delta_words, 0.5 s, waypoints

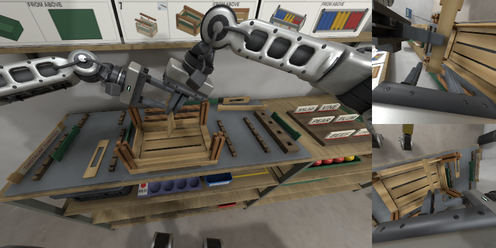R -42 218 276, -49 87 -6, -86 -49 -12, 5. L -65 219 340, 86 50 11, -49 87 -6, 56. Base. Camera 426, 0 70 71, 100 0 0

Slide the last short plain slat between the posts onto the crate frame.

R right 1 up 2 close 5 L left 36 up 14 near 7 tipnear 2 cw 1 tipleft 2 B500500500
